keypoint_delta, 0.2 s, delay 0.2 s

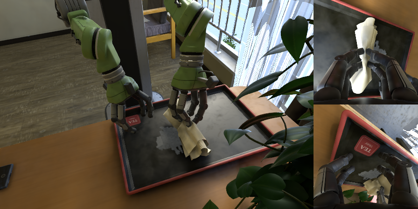R -91 439 411, 30 93 -23, 63 -1 78, 60, tips 18 -38 146, 18 38 147, -18 38 146, -18 -38 146. L 56 401 372, -8 92 -39, -86 -26 -44, 0, tips 18 7 147, 18 -9 147, -18 -8 145, -18 9 145. Camera 465, -5 67 74, 100 7 0

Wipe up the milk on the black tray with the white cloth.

R500506501496499497502499504t501499500i500502501m500500500r500500500 L545445549499500501499500501t500466476i500547462m500542467r500457467
